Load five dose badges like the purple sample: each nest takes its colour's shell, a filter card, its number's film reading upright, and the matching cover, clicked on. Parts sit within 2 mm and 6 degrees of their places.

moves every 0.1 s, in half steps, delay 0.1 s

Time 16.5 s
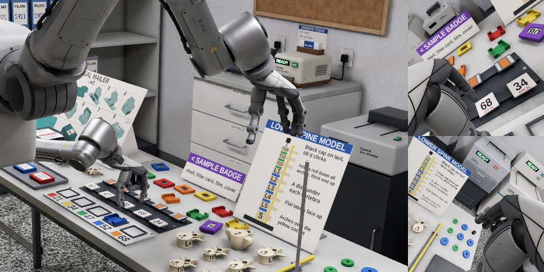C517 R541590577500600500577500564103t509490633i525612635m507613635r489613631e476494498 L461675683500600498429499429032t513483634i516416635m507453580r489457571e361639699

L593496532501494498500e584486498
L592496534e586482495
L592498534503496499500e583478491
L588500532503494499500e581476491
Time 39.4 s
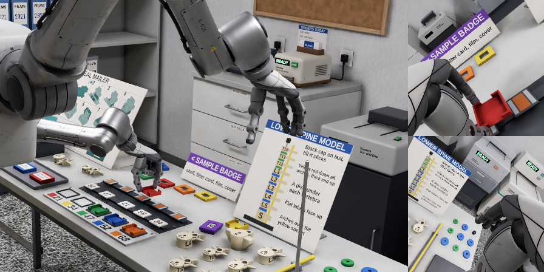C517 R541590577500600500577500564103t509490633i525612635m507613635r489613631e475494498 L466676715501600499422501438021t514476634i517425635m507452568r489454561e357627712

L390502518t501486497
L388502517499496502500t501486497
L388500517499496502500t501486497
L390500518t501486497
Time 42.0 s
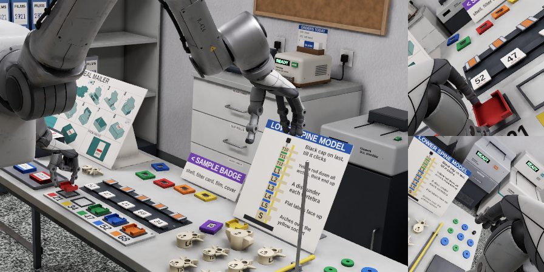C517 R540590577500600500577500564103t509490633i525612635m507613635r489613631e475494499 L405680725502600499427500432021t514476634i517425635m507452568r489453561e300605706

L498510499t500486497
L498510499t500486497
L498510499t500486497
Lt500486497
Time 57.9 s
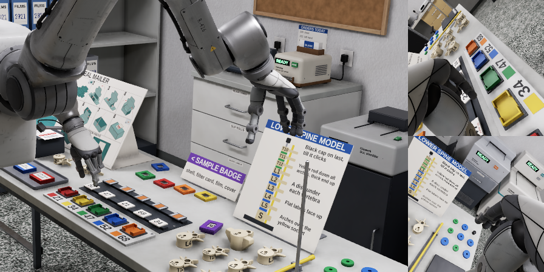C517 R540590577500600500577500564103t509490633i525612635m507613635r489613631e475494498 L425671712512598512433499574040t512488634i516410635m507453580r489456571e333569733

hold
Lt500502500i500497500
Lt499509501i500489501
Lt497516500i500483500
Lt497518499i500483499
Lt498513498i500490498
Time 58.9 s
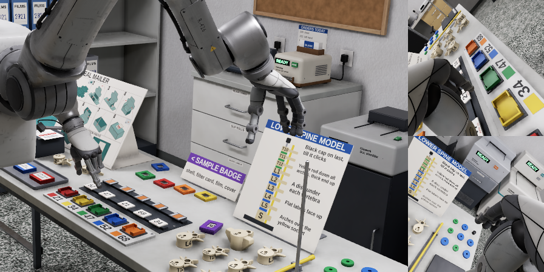C517 R540590577500600500577500564103t509490633i525612635m507613635r489613631e475494498 L425671712512598513433499574071t509510633i516391635m507453580r489456571e333569733

L503500510500498500500t501493501i500503500
L504500517498486499500t501490501i500507500
L507500522496472499500t502490500i500509500
L509502531496460499500t501490500i500510500
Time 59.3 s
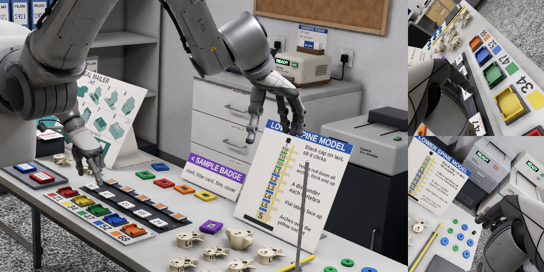C517 R541590577500600500577500564103t509490633i525612635m507613635r489613631e475494498 L426671715511599512428500569060t510501634i516397636m507453580r489456571e333569733

L513504539494452500500t502491497i500510496
L515504544494446500500t502491494i500510493
L517504550494442498500t502490491i500509490
L518504554494438498500t502490491i500509492
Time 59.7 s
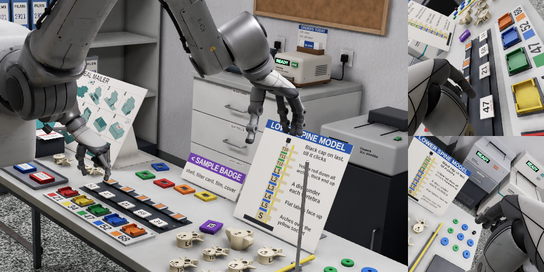C517 R540590577500600500577500564103t509490633i525612635m507613635r489613631e475494499 L428672722507599511410502544042t512490631i516410632m507453580r489456571e328576730

L518504554493436497500t502490494i501510495
L517506551494434498500t501493497i500504498
L515506551494434500500i501503500
L514506548494436500500t498505503i500502499
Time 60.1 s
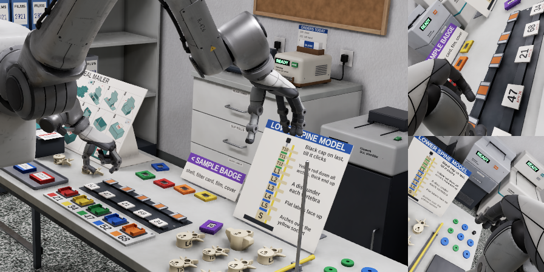C517 R540590577500600500577500564103t509490633i525612635m507613635r489613631e475494498 L433674734502600507400503493024t515477622i517421623m507453580r489456571e324592726

L513506544494438498500t499501503i501506499m500500498r500500498
L512506537496442499500t500503499i500501500m500500501r500500501
L509506531496448500500t501498498r500500501
L508508524496456500500t501498498
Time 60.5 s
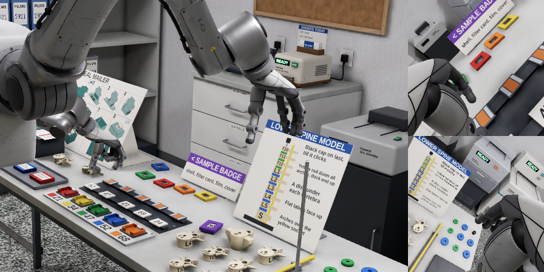C517 R540590577500600500577500564103t509490633i525612635m507613635r489613631e475494499 L435675743501600502413502451025t515480624i517424623m507454579r489456571e326605721

L506510517498464499500t501497499
L503510508500478500500i500502500
L499508502t500498500i500499500
L498504499i500499500
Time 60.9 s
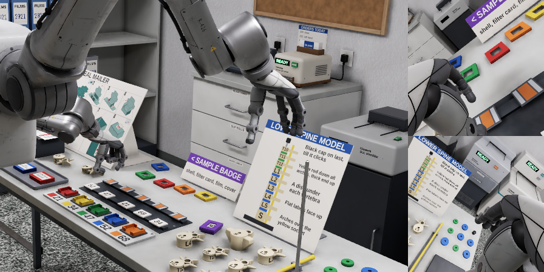C517 R540590577500600500577500564103t509490633i525612635m507613635r489613631e475494498 L437677747501600500425500434023t515477622i517423623m507453580r489456571e330613718

hold
hold
hold
L500506500
L499516502
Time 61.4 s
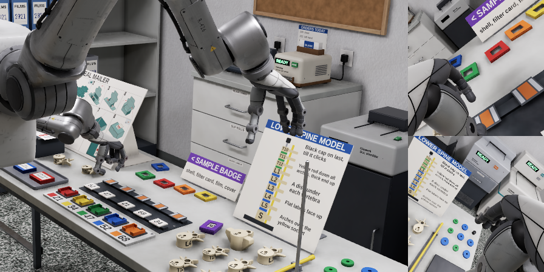C517 R540590577500600500577500564103t509490633i525612635m507613635r489613631e475494498 L437678747500600500425500433022t515476622i517423623m507453580r489456571e330614717

L497528501
L498532499
L498526499
L498518499e509504499
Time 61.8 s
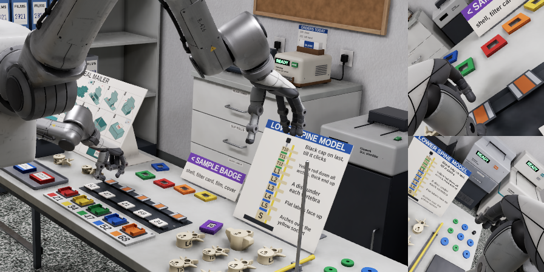C517 R540590577500600500577500564103t509490633i525612635m507613635r489613631e475494498 L437684747500600500425500433022t515476622i517423623m507453580r489456571e331617716

Le507500503
L500500500
hold
hold
L498498499t500498500i500502500
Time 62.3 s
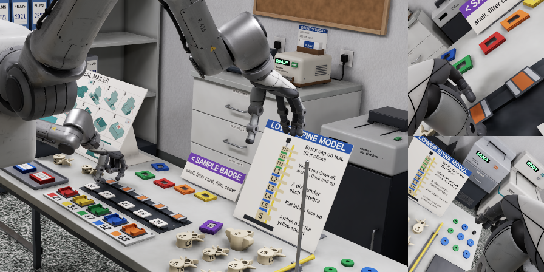C517 R540590577500600500577500564103t509490633i525612635m507613635r489613631e475494499 L437686747500600500425500433022t515476622i517423623m507453580r489456571e332617716

Lt501495500i501505500
Lt501495500
Lt501495500i501505500
Lt501495500i500505500
Lt500498500i500505500
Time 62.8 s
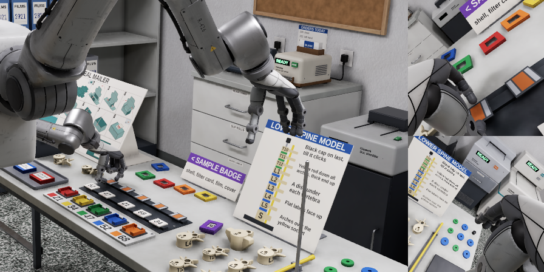C517 R540590577500600500577500564103t509490633i525612635m507613635r489613631e475494499 L437686747500600500425500433014t516471622i518428623m507453580r489456571e332617716

Lt500497499i500502499m500500499
Lt501494498i501504498m500500497r500500498
L498498499m500500496r500500497
L498486499499500502500t501493498i501505498r500500497
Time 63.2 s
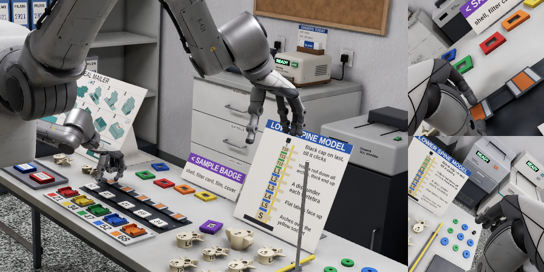C517 R540590577500600500577500564103t509490633i525612635m507613635r489613631e475494499 L437686747500600500425500433013t516471623i518429624m507453579r489456571e332617716

L497472497t501493498i501506498m500500497r500500497
L484460485499500502500t501492498i501507498m500500497r500500497
L467456470499500504500
L445466449499500504500t501491498i501509497m500500497r500499497
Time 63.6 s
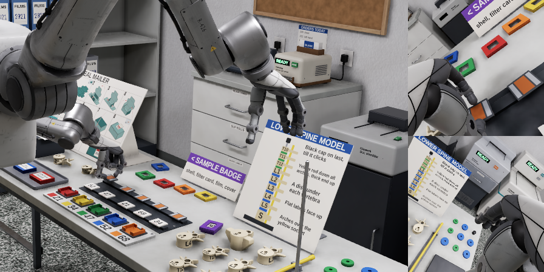C517 R541590577500600500577500564103t509490633i525612635m507613635r489613631e475494499 L436681746499600500425499433013t516470622i518428624m507453575r489456567e330614717

L427480433498500506500
L417492427498500506500t500491498m500500497r500499497
L417498427496500505500e433476478
L427504433496500505500t500491497m500499497r500499497e443478480
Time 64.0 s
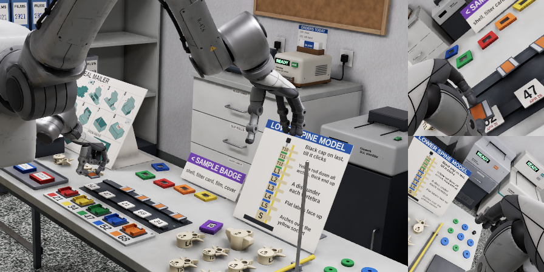C517 R540590577500600500577500564103t509490633i525612635m507613635r489613631e475494499 L424676735496600499425497433013t516470623i518428624m507453572r489455564e316610714

L438510444496500505500e456484481
L459516463
L478518479499500504500t500491497m500499499r500499499
L491512490
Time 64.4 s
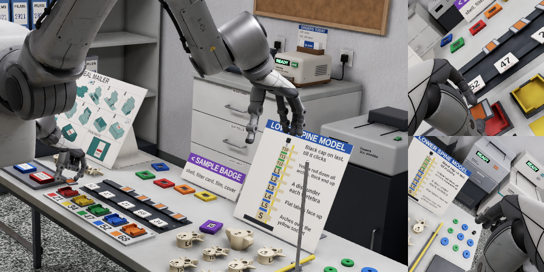C517 R540590577500600500577500564103t509490633i525612635m507613635r489613631e476494499 L408678722494600497426493433013t516470623i518428624m507452569r489454561e306606710

Lt500491497
Lt500491497
Lt500491497
Lt500491497
L496504499498498495500t500491497
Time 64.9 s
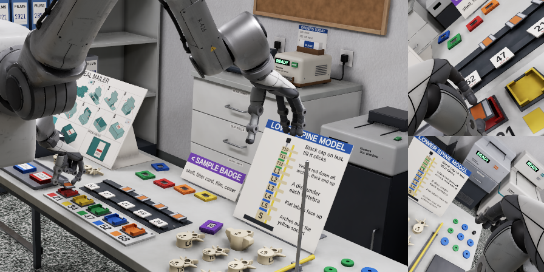C517 R540590577500600500577500564103t509490633i525612635m507613635r489613631e476494499 L407680721492600497426492433014t516470622i518428624m507451568r489453560e306607709

L496512500497498492500t500492497
L497514501t500492498
L498514499t500491498
L501510498497500497500t500491498
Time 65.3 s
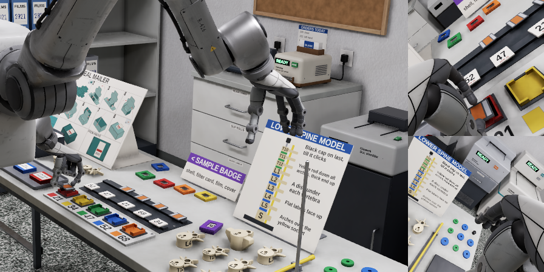C517 R540590577500600500577500564103t509490633i525612635m507613635r489613631e476494499 L407682721495600495426493433014t516470622i518428624m507451568r489453560e304608708

L501504496492498493500t500491497
L501500498491498490500t500491497
L497500501493500491500t500491497
L499502504500500489500t500491497
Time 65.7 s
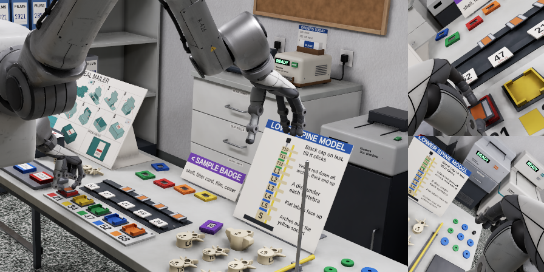C517 R540590577500600500577500564103t509490633i525612635m507613635r489613631e476494499 L408683721500600491426494433014t516470623i518428624m507451568r489453560e303609706

L499504502507500488500t500491497
L496508499509500488500t500491498
L495510496509500488500t500491498
L497508497507500494500t500491498
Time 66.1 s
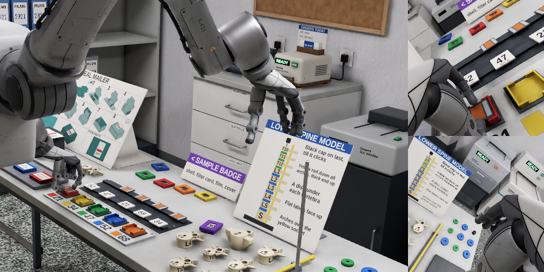C517 R540590577500600500577500564103t509490633i525612635m507613635r489613631e476494499 L408684721508599493426501433014t516470623i518428624m507451568r489453560e300611702

Lt500491497
Lt500491497
Lt500491497
Lt500494498i501507497
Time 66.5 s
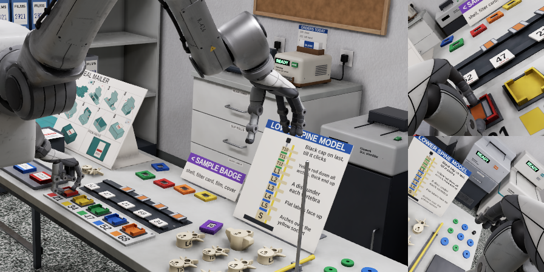C517 R540590577500600500577500564103t509490633i525612635m507613635r489613631e476494499 L408686721510599496426505433014t516470623i518428624m507451568r489453560e299613700

Lt500498499i500502499
L497496497t500501500i500499500
hold
L498496499t500501500i500498500
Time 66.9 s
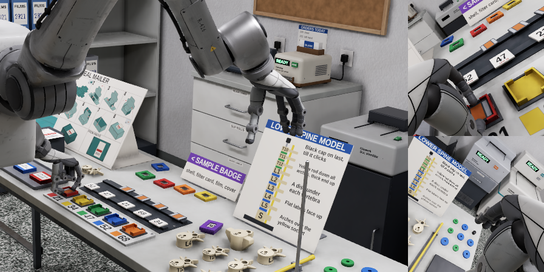C517 R540590577500600500577500564103t509490633i525612635m507613635r489613631e476494499 L408686721510599496426505433014t516470623i518428624m507451568r489453560e299613700

L500496500t500503500i500497500m500501504r500502504
L500492500t499506500i499495500m500501506r500501505
L501478498t499505500m500500506r500501506
L506462500m500500507r500501506
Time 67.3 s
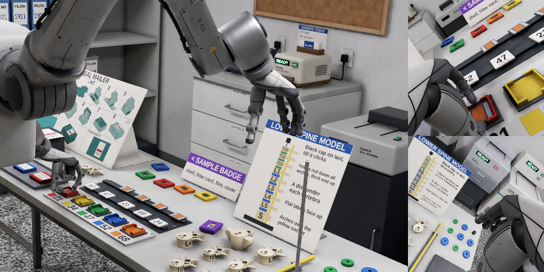C517 R540590577500600500577500564103t509490633i525612635m507613635r489613631e476494499 L408685721510599496426505433018t516473623i517425624m507453572r489455563e299613700

L538456508501498503500m500500506r500501505e533488536
L570458519502498505500r500501504
L596472524502498507500
L606486526502496507500
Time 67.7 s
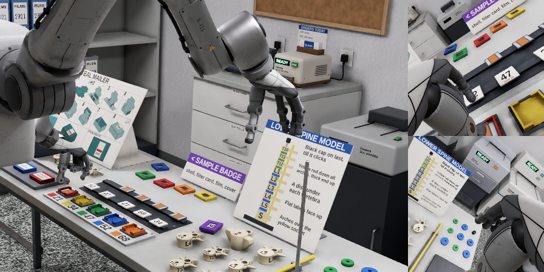C517 R540589577500600500577500564103t509490633i525612635m507613635r489613631e476494498 L416676723509600497427504432022t515476623i517422624m507453579r489456570e305611706

L610494526503496508500
L606496526504498506500
L592500523504498506500e605522522
L576504519502498505500m500501501
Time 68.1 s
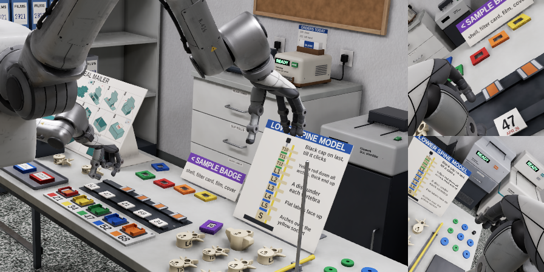C517 R541590577500600500577500564103t509490633i525612635m507613635r489613631e476494498 L439675729503600498428501431023t515476623i517422624m507452580r489456571e329619713

L551508511503498503500
L528512505
L510508502
hold
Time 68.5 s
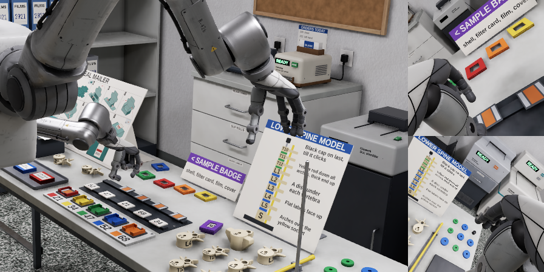C517 R541590577500600500577500564103t509490633i525612635m507613635r489613631e475494498 L451677732500600500429500430022t515476623i517422624m507453581r489456571e344622715

hold
L498500499
hold
L498508499
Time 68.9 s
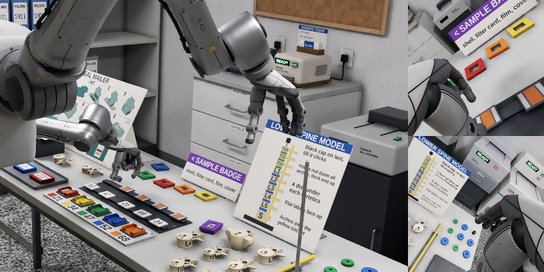C517 R540590577500600500577500564103t509490633i525612635m507613635r489613631e475494498 L451678732500600500429500430022t515476623i517422624m507453581r489456571e344623714

L498518499
L497528501
L497532501
L498528499
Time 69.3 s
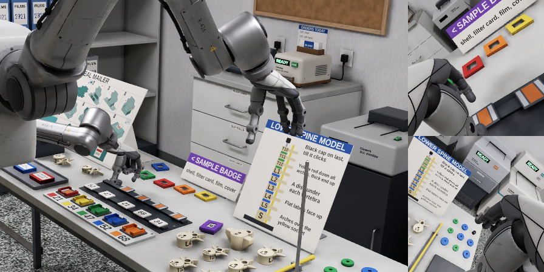C517 R541590577500600500577500564103t509490633i525612635m507613635r489613631e475494498 L451682732500600500429500430022t515476623i517422624m507453581r489456571e344624713

L498518499
L498508499
hold
hold
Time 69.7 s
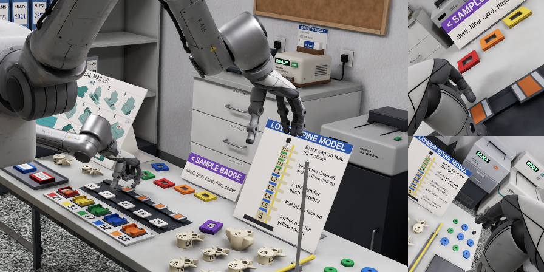C517 R541590577500600500577500564103t509490633i525612635m507613635r489613631e475494499 L451686732500600500429500430022t515476623i517422624m507453581r489456571e344626712

hold
Lt501496500i501504500
Lt501495500i501506500
Lt501495500i501506500
Lt501495500i501506500
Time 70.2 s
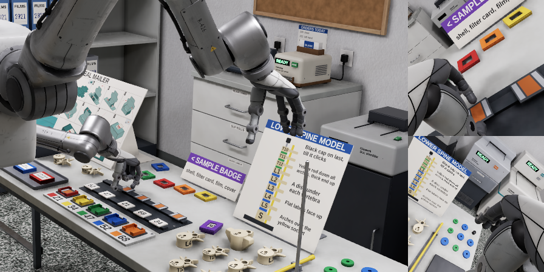C517 R541590577500600500577500564103t509490633i525612635m507613635r489613631e475494499 L451686732500600500429500430016t516473623i518427624m507453581r489456571e344626711

Lt500499499i500501499
Lt500497499i500504498m500500499
Lt500495498i500505497m500500497r500500498
Lt500495499m500500496r500500497
L498494499t500495499r500500497
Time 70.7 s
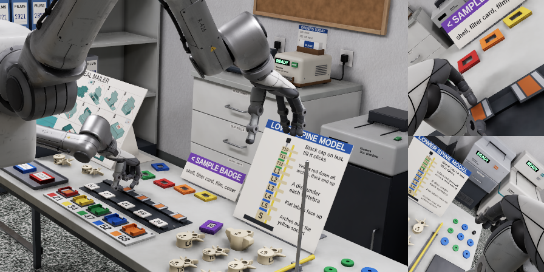C517 R540590577500600500577500564103t509490633i525612635m507613635r489613631e475494499 L451686732500600500429500430014t516471622i518429623m507453579r489456570e344626712

L499484497t501494499i501505499m500500497r500500497
L493472495499502502500t501493498m500500497r500500497
L485460488t500492498i501507498m500500497r500500497
L471458474499502502500t500492498i501508497m500500497r500499497e476478512
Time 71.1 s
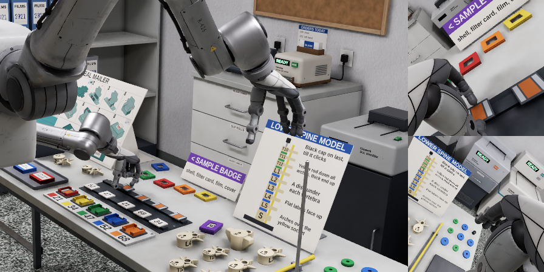C517 R541590577500600500577500564103t509490633i525612635m507613635r489613631e475494499 L451683732500600500429500430013t516471622i518429624m507453575r489456566e344625712

L452468458497502503500e459480506
L436480445497502503500t500492498i501509497m500500497r500499497e448486497
L428492436497502503500
L427498433496504505500t500492498m500499497r500499498
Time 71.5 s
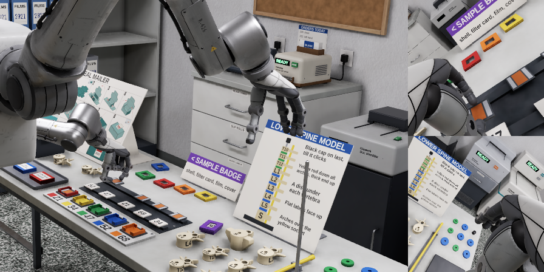C517 R541590577500600500577500564103t509490633i525612635m507613635r489613631e475494498 L442676724498600499428498431013t516471622i518429624m507453572r489455563e335621713

L428500436
L434504442498502506500
L446508451498502506500e460494487
L462512466497502503500t500491498m500499499r500499499
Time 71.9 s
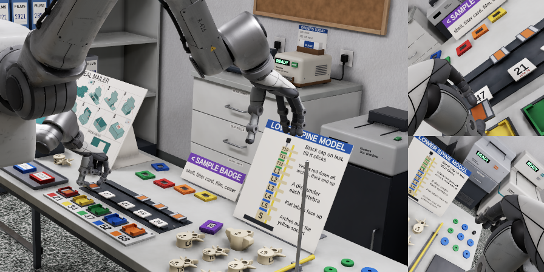C517 R540590577500600500577500564103t509490633i525612635m507613635r489613631e476494498 L428676712496600498426496432014t516471622i518429624m507452569r489454561e322621709

L477516481t500491498
L487514490t500491498
L495506496t500491497
Lt500491497
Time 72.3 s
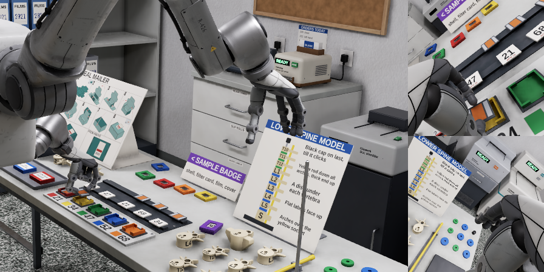C517 R540590577500600500577500564103t509490633i525612635m507613635r489613631e476494498 L421679706494600496426493433014t516471623i518429624m507451568r489453560e318621707

Lt500491497
Lt500492498
L498502499t500492498
L499510502501500498500t500492498
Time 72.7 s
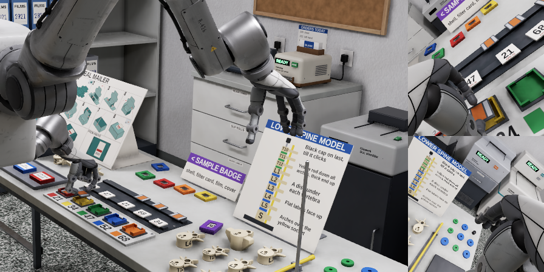C517 R540590577500600500577500564103t509490633i525612635m507613635r489613631e476494498 L421680706494600496426493433014t516471623i518429624m507451568r489453560e318621707

L499514502t500492497
L500514500t500491497
L499512497497500497500t500492498
L500508496494498493500t500492498
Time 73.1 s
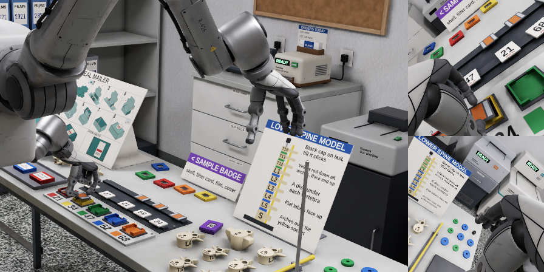C517 R540590577500600500577500564103t509490633i525612635m507613635r489613631e476494498 L421682706495600496426494433014t516471622i518429624m507451568r489453560e318622706

L501502498492498493500t500492498
L500500500491500490500t500491498
L499502504495500490500t500491498
L499502504502500490500t500491497
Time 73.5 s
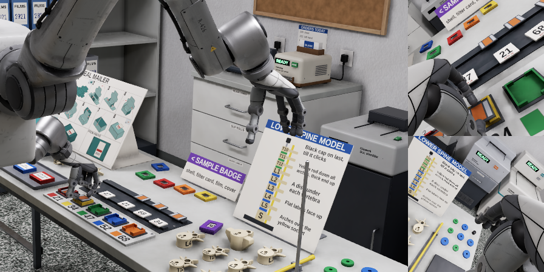C517 R540590577500600500577500564103t509490633i525612635m507613635r489613631e476494498 L422683706500600491426494433014t516471623i518429624m507451568r489453560e315622705

L499504502509500488500t500492497
L494510498511500487500t500492497
L495510496508500490500t500491498
L497506497t500491498
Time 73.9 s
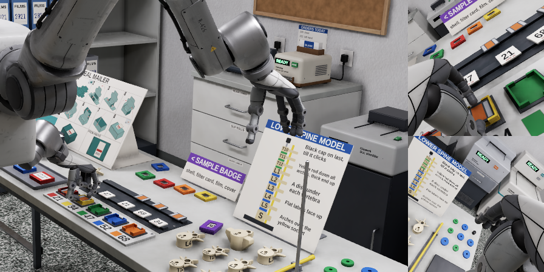C517 R540590577500600500577500564103t509490633i525612635m507613635r489613631e476494498 L422685706508600495426503433014t516471622i518429624m507451568r489453560e311624700

Lt500491498
Lt500491497
Lt500491497
Lt500496499i501504499
